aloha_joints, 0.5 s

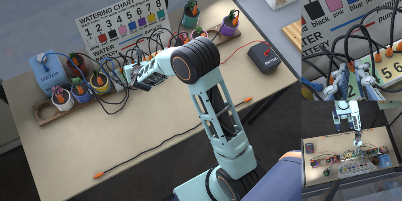R joints -3 46 11 111 -133 30 -33, 663 52 131, 69 -15 -71, -21 -98 0, 14. Torso joints 435. Base. Camera 47 268 1200, 36 -18 -92, -45 -89 -1
[-0.045, 0.806, 0.198, 1.946, -2.320, 0.526, -0.570, 0.10, 0.435, 0.000, 0.000, 0.000]

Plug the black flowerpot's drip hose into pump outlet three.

[-0.027, 0.884, 0.212, 1.913, -2.383, 0.566, -0.528, 0.06, 0.435, 0.000, 0.000, 0.000]
